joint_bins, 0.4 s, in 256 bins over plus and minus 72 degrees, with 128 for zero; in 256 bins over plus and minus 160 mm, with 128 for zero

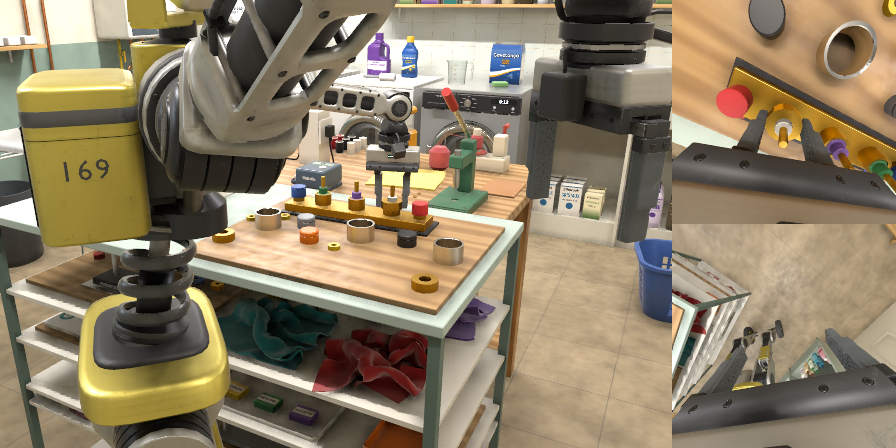R joints -9 124 21 117 -55 83 -146, 342 -317 315, 0 0 -100, 0 -100 0, 110. L joints 74 56 -84 63 86 -80 -114, 508 448 67, 0 0 -100, -86 51 0, 46. Torso joints 483. Base. Camera -26 -730 482, 31 89 -34, 95 -33 0

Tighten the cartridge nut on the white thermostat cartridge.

128 128 128 128 128 128 128 255 128 128 129 128 128 128 107 88 128 128 128 128
